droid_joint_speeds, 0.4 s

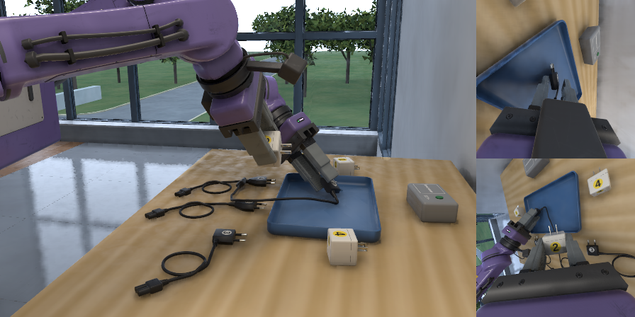R joints 96 52 92 101 82 68 39, 581 -114 147, 34 52 -78, -6 -82 -57, 39. L joints 126 3 22 85 -42 -1 91, 682 57 39, 62 -35 -70, 45 -57 69, 28. Torso joints 651. Camera 603 -741 302, -10 96 -27, 100 10 -2

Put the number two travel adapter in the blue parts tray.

[0.00, 0.00, 0.00, 0.00, 0.00, 0.00, 0.00, 0.69, 0.24, 0.23, 0.31, -0.04, 0.16, -1.18, 0.16, 0.44, -0.001]
